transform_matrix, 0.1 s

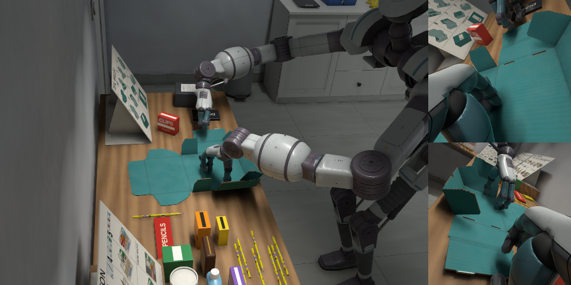R 750 -262 29, 0 26 -97, 35 90 25, 22, tips 24 29 133, 25 89 135, 8 54 93. L 779 51 22, 1 -1 -100, -41 91 -1, 86, tips 20 -2 152, 29 -108 154, 6 -109 153. Base. Camera 1208 1431 1147, -23 -79 -56, -97 24 7
right matrix: -0.937 0.348 0.003 0.750 0.337 0.904 0.262 -0.262 0.089 0.246 -0.965 0.029; gripper: 0.022; thumb: 0.024 0.029 0.133; index: 0.025 0.089 0.135; middle: 0.008 0.054 0.093
left matrix: -0.910 -0.413 0.008 0.779 -0.414 0.910 -0.006 0.051 -0.005 -0.009 -1.000 0.022; gripper: 0.086; thumb: 0.020 -0.002 0.152; index: 0.029 -0.108 0.154; middle: 0.006 -0.109 0.153
base: 0.000 0.000 0.000

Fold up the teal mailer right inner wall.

right matrix: -0.937 0.350 -0.001 0.753 0.339 0.909 0.241 -0.267 0.085 0.225 -0.971 0.008; gripper: 0.024; thumb: 0.024 0.028 0.133; middle: 0.008 0.055 0.093
left matrix: -0.911 -0.413 0.003 0.777 -0.413 0.911 -0.006 0.052 0.000 -0.007 -1.000 -0.004; gripper: 0.084; thumb: 0.022 -0.006 0.153; index: 0.030 -0.110 0.155; middle: 0.006 -0.110 0.155
